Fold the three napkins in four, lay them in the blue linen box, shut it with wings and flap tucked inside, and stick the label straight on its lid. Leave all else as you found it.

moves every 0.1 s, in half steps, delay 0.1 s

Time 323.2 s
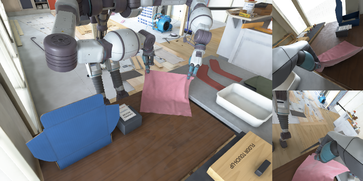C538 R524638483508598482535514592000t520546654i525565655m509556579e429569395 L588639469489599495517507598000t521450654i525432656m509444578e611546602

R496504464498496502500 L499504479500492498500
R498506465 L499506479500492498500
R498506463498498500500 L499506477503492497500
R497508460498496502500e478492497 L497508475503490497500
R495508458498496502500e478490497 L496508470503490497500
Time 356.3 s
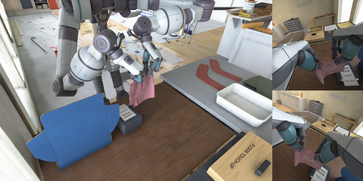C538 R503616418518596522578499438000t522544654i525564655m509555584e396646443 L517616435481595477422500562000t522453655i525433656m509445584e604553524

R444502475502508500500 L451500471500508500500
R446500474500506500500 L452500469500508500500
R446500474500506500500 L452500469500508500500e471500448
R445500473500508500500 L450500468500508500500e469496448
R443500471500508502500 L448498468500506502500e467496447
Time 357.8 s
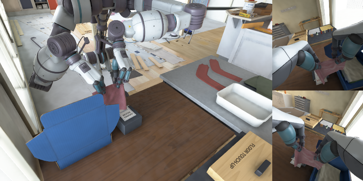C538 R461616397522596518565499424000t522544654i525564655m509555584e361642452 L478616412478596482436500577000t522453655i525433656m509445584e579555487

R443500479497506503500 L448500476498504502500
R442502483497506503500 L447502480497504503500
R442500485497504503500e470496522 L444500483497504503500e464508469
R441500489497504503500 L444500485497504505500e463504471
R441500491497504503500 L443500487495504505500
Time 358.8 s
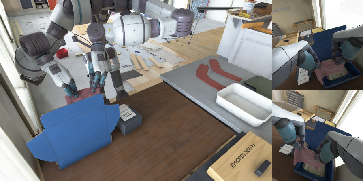C538 R432616391519597513558500419000t522544654i525564655m509555584e345639464 L451616404471593479442500581000t521452655i524432656m509445584e560559473

R451502508497504503500 L452502506497502503500e467512480
R453504510498502502500 L453504510498502502500e465534484
R452502514 L452502514496502499500e460554487
R451506518498500500500 L452506520e458570488
R452508522498500500500 L452508522498500498500e455568490
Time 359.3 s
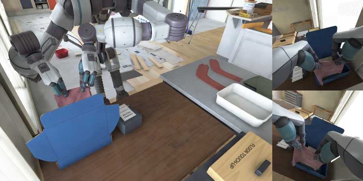C538 R420617393518598510557498418000t522544654i525564655m509555584e340640474 L438617406469593478443501582000t521452655i524432656m509445584e551565468

R454510524 L454510522498500498500e454548488
R454508524498500500500 L454508524e456524486
R458514523500500500500 L457514525498500500500e462514485
R462514522 L460516524e464514488
R464520523503500503500 L464520523502500502500
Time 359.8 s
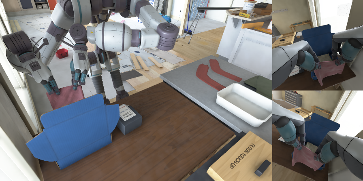C538 R408619399519598509557496418000t522544654i525564655m509555584e338643487 L427619412470593477443503582000t521452655i524432656m509445584e541576465

R469524522505500503500 L469524522505500503500e473540500
R480518514 L482518515e483538504
L492508506
hold
hold
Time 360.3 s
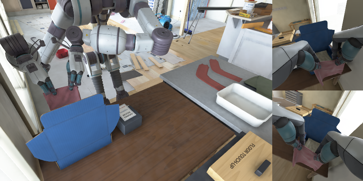C538 R402623404518598511557499418000t522544654i525564655m509555584e337644494 L421623416469593478443500582000t521452655i524432656m509445584e535583465

hold
hold
hold
hold
hold
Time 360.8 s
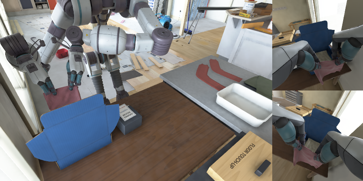C538 R402623403517598511557499418000t522544654i525564655m509555584e337644494 L421623416469593478443500582000t521452655i524432656m509445584e535583465

hold
hold
hold
hold
hold
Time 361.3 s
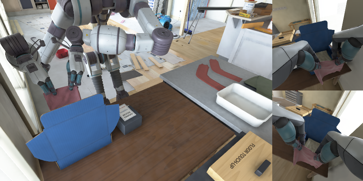C538 R402623403517598511557499418000t522544654i525564655m509555584e337644494 L421623416469593478443500582000t521452655i524432656m509445584e536583465

hold
hold
hold
hold
hold
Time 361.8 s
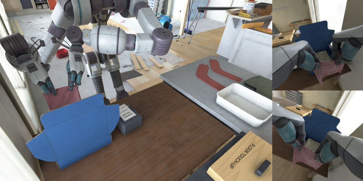C538 R402623403517598511557499418000t522544654i525564655m509555584e337644494 L421623416469593478443500582000t521452655i524432656m509445584e536583465

hold
hold
hold
hold
hold
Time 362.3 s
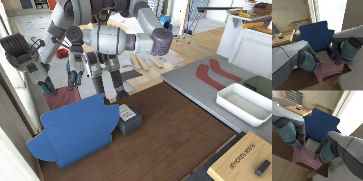C538 R402623403517598511557499418000t522544654i525564655m509555584e337644494 L421623416469593478443500582000t521452655i524432656m509445584e536583465

hold
hold
hold
hold
hold
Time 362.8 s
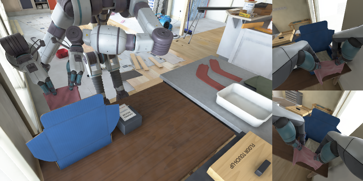C538 R402623403517598511557499418000t522544654i525564655m509555584e337644494 L421623416469593478443500582000t521452655i524432656m509445584e535583465

hold
hold
hold
hold
R498512502 L498512500
R496524501 L496524501e494532509
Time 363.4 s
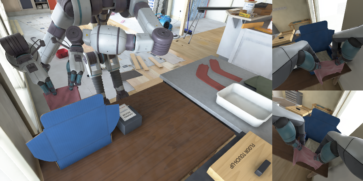C538 R402623403517598511557499418000t522544654i525564655m509555584e337644494 L421623416469593478443500582000t521452655i524432656m509445584e535583465

R494532501 L494532501e491550514
R496528499 L496530501e490552516
R496526499 L498528500500498500500e493544515
R498524500 L498526500e493540515
R501524496 L500522498498500500500e495536515
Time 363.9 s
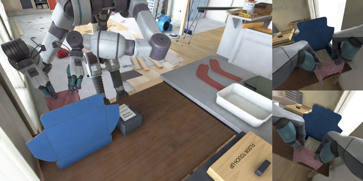C538 R401630403517598511557499418000t522544654i525564655m509555584e338645499 L420630416469593479443500582000t521452655i524432656m509445584e534592468

R506520493497500497500 L503520495497500497500e497536516
R512518484495500497500 L511520486495500497500e498540518
R515518477493500496500 L517518477493500494500e501542521
R521516470493500494500 L523518468493500494500e506530518
R523516468493500494500 L524516466493500494500e506528520
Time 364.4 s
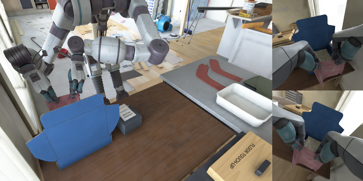C538 R403635400519598509557496418000t522544654i525564655m509555584e341648501 L422635413471593476443504582000t521452655i524432656m509445584e533602472

R524518466491500494500 L524518466491500494500e505532522
R522518468491502494500 L523520470491500494500e506528520
R521518472489500493500 L523518472489500493500t501489497i502510497m500500499e504530519
R521516472489500493500 L521516472489500493500t500490497i501509497e503532521
R521520472489500493500 L521520472489500493500e502528519
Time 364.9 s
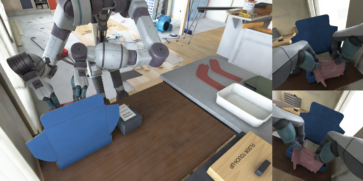C538 R409639392524597502557488419000t522544654i525564655m509555584e347651500 L427639405476592469443512581000t522452655i524432656m509445584e534609477

R521518470489500493500 L521518470489500493500t500489497i501510497e501528521
R519520471491500494500 L521518472491500494500t500491497i501510497m500500499e499532524
R518520473491502494500 L520522476491500496500e500528520
R518520475491502494500 L520520476491500496500t501490497i502511497e506514512
R517520477491500494500 L517522477491500494500t501489497i502511497e501520515
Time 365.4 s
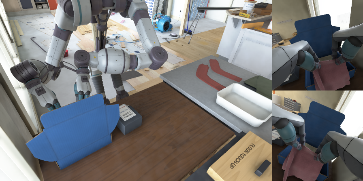C538 R414644384529595494556478420000t522544654i525564655m509555584e353654501 L433644397481591462444522580000t521451654i524431656m509445583e534616482

R517520479493500494500 L517520477493500494500t501488496i502512496m500499498e493532523
R515520479493500494500 L515520481493500496500t501486496i502512496m500499497e495528521
R513520480493500496500 L515520481493500496500t501487496
R513518480493500496500 L515520481493500496500t501489497i502511497
R512518482493500496500 L514518483493500496500t500491498i501509498m500500501e500510508
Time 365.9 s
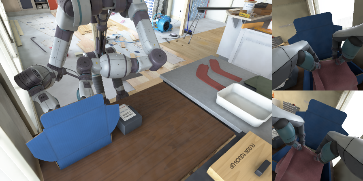C538 R418649379534593489555471422000t522544654i525564655m509555584e358657501 L437649391485589457445529579000t522451654i525431656m509444580e534621486

R512518484495500495500 L514518483493500496500m500501502e497518514
R512518484495500497500 L511518486495500497500t500490497i501509497m500501503e492524517
R511518486495502497500 L509516486495500497500e492522517
R506510491 L506510491m500500502e493514511
R503504497
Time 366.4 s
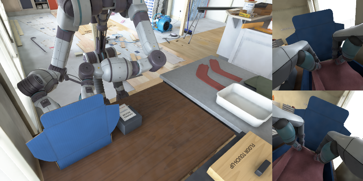C538 R421653374536592484554465423000t522544654i525564655m509555584e362659502 L440653387488587452446535577000t521453655i525433656m509445582e534625489

hold
Lm500500501
hold
hold
hold
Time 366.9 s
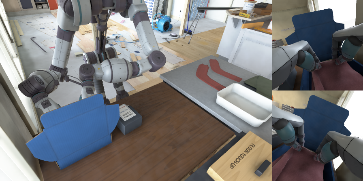C538 R422653374537591483553465423000t522544654i525564655m509555584e363659502 L440653386488587451446535577000t521453655i525433655m509445584e534626490

hold
hold
R503504495498498498500 L503502495498500498500
R507506489497498497500 L509506488
R510508484497500497500 L512510484497500497500
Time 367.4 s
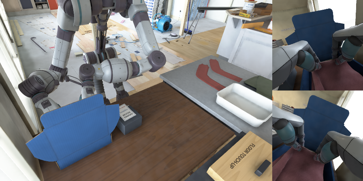C538 R422654373537591483553464423000t522544654i525564655m509555584e363659502 L440654386488586451447536577000t521453655i525433655m509445584e534626489

R512510482497500497500 L513510480495500497500
R515512479495500497500 L515512479495500495500
R517516477493500496500e526510494 L517514477495500495500
R518520473493500496500 L518520475493500496500
R518522473493500494500 L520522474493500496500e496512509
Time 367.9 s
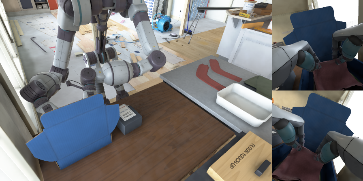C538 R425656368540589480552460425000t522544654i525564655m509555584e366660500 L444656381491585448448540575000t521453655i525433655m509445584e534626489

R518522473491500494500 L520524474493500494500e489524520
R518524475491500494500 L518524475491500494500
R517526477493500494500 L517526479491500494500t500487497i501508498
R515524479495502497500 L517522479493500496500i502509497m500500499
R512522482495502497500 L514524483495500497500t500488497i501507498
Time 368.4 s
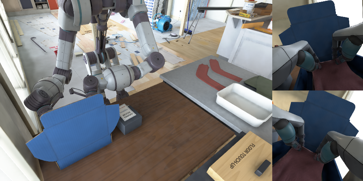C538 R430662362544586474551452428000t522544654i525564655m509555584e372662499 L448662374495582443450548572000t521453655i525433655m509445584e533629492

R509520486495500497500 L511522486495500497500
R507516489495500497500 L507518489i501508498
R506514491 L506514491497500497500m500500501
R503510495
R502504498
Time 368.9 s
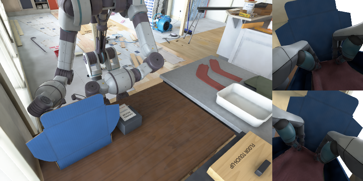C538 R433667358546584471549448430000t522544654i525564655m509555584e375663498 L451667371497580440451551570000t521452655i525432656m509445583e532630493

hold
hold
hold
R498508500 L500508500
R498516500 L500516500500500502500e498502500
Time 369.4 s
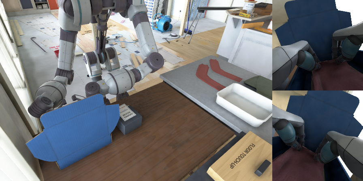C538 R433667358546584471549448430000t522544654i525564655m509555584e375663498 L451667371497579439451552570000t521452655i525432656m509445584e532630493

R500516500 L500516500
hold
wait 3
Rt500509498i501495499m500499501 Lt500491497i501508498m500500501
Rt500504499i500502500m500499504 Lt500498498i500502499m500500504
Rt499498499i498513502m500500507 Lt500505498i498491500m500500507
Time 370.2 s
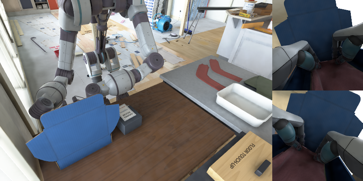C538 R433669358546584471549448430000t522544654i525564655m509555584e375663499 L451669370496579439451552570000t521452655i525432656m509445584e531631493

Rt500496499i498515501m500500507 Lt500507498i498488500m500500507
Rt499496499i497517501m500500505 Lt500507499i498486500
Ri499509499 Lt500505500i500496499
Rt500499500i500500499 Li500502499
hold
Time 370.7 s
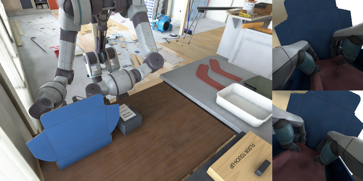C538 R433669358546584471549448430006t521540653i523580656m509554592e375663499 L451669370497579439451552570006t521460653i523421656m509445592e532631493

hold
hold
Lt500499500
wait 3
R500490502 L500490500
R500480502 L498480500502500500500
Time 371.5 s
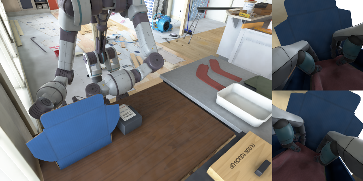C538 R433669358546584471549448430005t521540654i524576655m509554592e375663499 L451669370497579439451552570004t521459653i524424655m509445592e532631493

R498472502 L498472502
R498472502e501500494 L498472502
R497468503502500500500 L497468503502500500500
R497464503503500503500 L499464504505500503500e510486490
R495458505507500506500 L498458508507500506500e512482490
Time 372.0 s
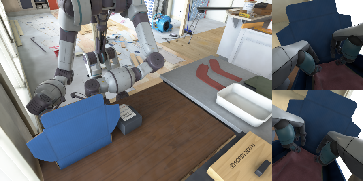C538 R432662358546584471549449429005t521540654i524576655m509554592e375663498 L451662371496580440451550571004t521459653i524424655m509445592e532629492

R494454509510500508500 L498456510511500507500e512484492
R492454510512500509500 L497454516512500509500e512488494
R491454514512500509500 L498454518512500509500e512490494
R489454514512498509500 L497454522510500508500e513490497
R488456516511498507500 L499456524511500507500
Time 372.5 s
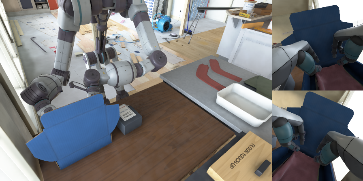C538 R430651362540589479552459425005t521540654i524576655m509554592e370661492 L450651375490585448448540575004t521459653i524424655m509445592e535626490

R486460515511500507500 L499462524511500507500
R486466517511500507500 L499466524511500507500
R486468515509500506500 L497470524509500506500
R488474516507500506500 L497474522507500506500e507494497
R489478514507500506500 L498480520507500504500
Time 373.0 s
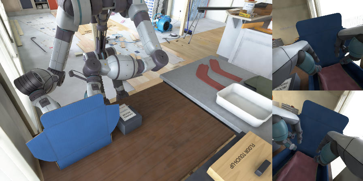C538 R427643366535593486554468422005t521540654i524576655m509554592e364657487 L449643382485588455446531578004t521459653i524424655m509445592e538625490

R491482512 L500480518505500503500
R494488507504498501500
L499496504502500500500
L500500500
hold
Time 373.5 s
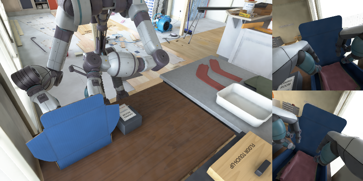C538 R425639368533594490555472421005t521540654i524576655m509554592e361656485 L449639385484589458445527579004t521459653i524424655m509445592e539624490

hold
R498496500498502502500t500498500i500502500 L507488506500498498500t500504500i499496500
R497492497t500494500i499505500 L516474510t500508500i499493500
R495488497496504501500t500491500i499509500 L520464513501496496500t500510500i499490500
R495488497496504499500t500489500i499510500 L522464513501496496500t500511500i499489500e514482493
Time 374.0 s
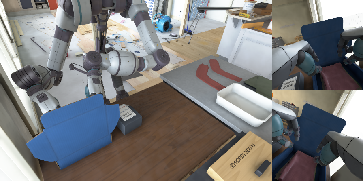C538 R424638368532594488555471421010t521537654i523579655m509554592e361656485 L451636386485590458445528579011t521464653i523419655m509445592e539624490

R495488497494504499500t500489499i499511499 L521462515503494495500t500511500i498489500e513478489
R495486497494502501500t500489499i499511499 L523462515503494495500t500512500i499489500
R495486497494504501500t500489500i499512500e508504502 L523460515504494493500t500512500i499489500
R495486497494504501500t500488500i499512500e510506502 L526460514502494492500t500512500i500489500
R495484495492504500500t500489500i499511500 L526458512502494492500t500510500i500491500
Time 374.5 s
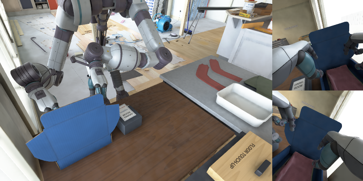C538 R423635367532593483552467421035t521520653i522597655m509554592e361656485 L457627390492591459442529576037t521482653i521402655m509445592e542619488

R495482495492504500500i500507500 L526462512504494493500
R494482492492506500500 L524464512504494493500
R494482492492506500500 L524470510504494493500e509476488
R494484492492506500500 L523478507504494493500
R495484495492506500500 L523482505502494492500
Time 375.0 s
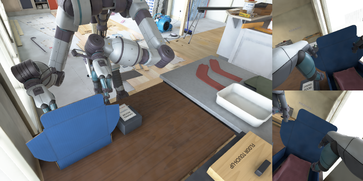C538 R421630365531592475549462421048t521511653i521605655m509554592e363657486 L464618393499592461440531574048t521489653i521395655m509445592e545615486

R497486493492506500500 L520488502502494492500
R497484493492504500500 L521490497
R500486490490504500500 L523494489
R501488488490506500500 L529498482
R505490489490506500500 L530500478e516488503
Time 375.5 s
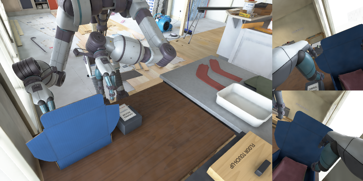C538 R421627362529589466545456422048t521511653i521605655m509554592e364658487 L470615392504592462439533572049t521490653i521395655m509445592e547612485

R505490489492504500500 L530500476
R505492489492504500500 L526498475
R503494488492504498500 L521500478
R502496492 L513498487500500500500
hold
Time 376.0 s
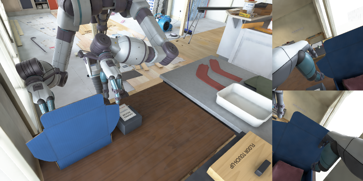C538 R421624359529587459542450424048t521511653i521605655m509554592e368659487 L476615386504592462439533573049t521490653i521395655m509445592e550610486

hold
hold
L500508498
R502500498 L498518498
R505502497 L498528498
R505502495 L497534497e497510503
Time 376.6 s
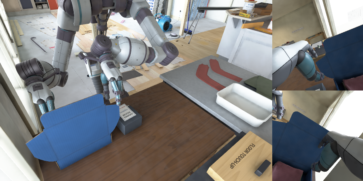C538 R422624359529587459542450424048t521511653i521605655m509554592e368659487 L476617386504592462439532573049t521490653i521395655m509445592e550610486

R505500495 L497536495e499510504
R505500495 L497536495e497510505
R505500495 L497530497
R505500497 L498524498
L498514500
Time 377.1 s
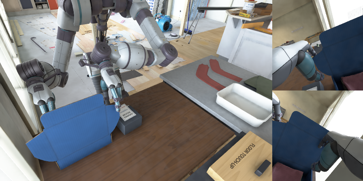C538 R423624358529586459542450424048t521511653i521605655m509554592e369659486 L475626385504592462439532573049t521490653i521395655m509445592e550613488

hold
L500500500
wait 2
L497500505500498498500
L494498509
L491498512500500500500
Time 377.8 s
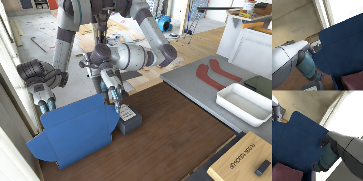C538 R423624358529587459542450424048t521511653i521605655m509554592e369659486 L475627385505592462439533572049t521490653i521395655m509445592e549614488

L490500516
L489502520500500502500
L487502522497502503500e503506507
L483500523
L481500522497502503500
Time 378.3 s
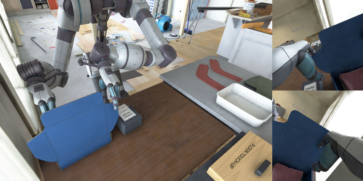C538 R423624358529586459542450424048t521511653i521605655m509554592e369659486 L472627389503592461439533572049t521490653i521395655m509445592e549616489

L478500518
Ri500500499 L477500513497502503500i500500499
L477500509
L482502508498500502500
L485500505498500502500
